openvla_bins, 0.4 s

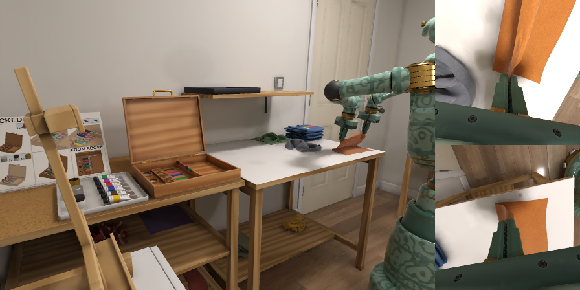R 894 -81 1619, -9 92 38, 50 37 -79, 2. L 711 -36 1523, -9 93 37, 50 36 -79, 3. Base. Camera 397, 0 -97 -23

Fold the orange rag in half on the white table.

132 140 120 160 123 147 0 131 136 122 161 123 148 0 128 128 128
